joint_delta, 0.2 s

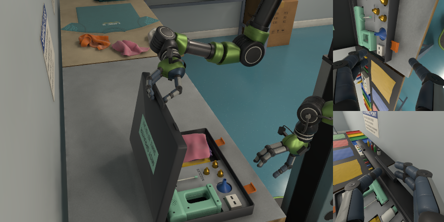R joints -5 14 96 71 -101 24, 595 27 356, 51 78 -36, 85 -50 14, 27, tips 0 -23 145, 12 22 147, -12 20 146. L joints -46 -44 122 -4 -75 50, 255 159 113, 70 4 -71, -71 -4 -71, 92, tips 0 55 146, 12 -54 147, -12 -54 147. Torso joints 782. Base. Camera 758 881 884, -18 -81 -56, -98 21 0

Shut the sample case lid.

R492443572468501476499t500500500i500500500m500501501 L501500500500500500500t500500500i500500500m500500500 B500500500
